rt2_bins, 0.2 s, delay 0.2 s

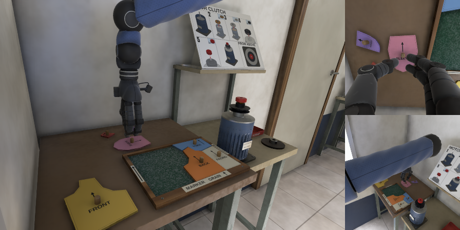R 878 -121 61, 0 0 -100, -94 34 0, 18, tips 0 -21 177, 15 19 178, -15 19 178. Camera 383 280 337, 57 -75 -32, -78 -62 6

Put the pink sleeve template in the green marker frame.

0 128 128 127 128 128 128 225 128 128 128 128 128 128 128 128 128
